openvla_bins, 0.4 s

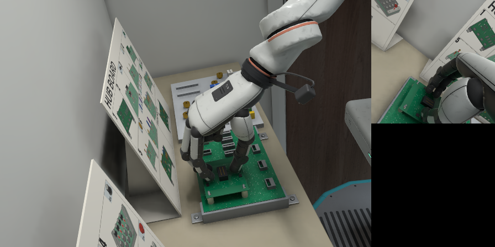R 70 88 736, 10 81 58, -99 16 -5, 32, tips 22 38 177, 34 91 178, 9 92 178, -14 57 92, -30 56 84. Camera 561, -17 -81 -57

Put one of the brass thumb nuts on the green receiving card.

127 89 152 128 128 127 49 128 130 128 129 128 128 127 129 128 128 128 128 128 127 128
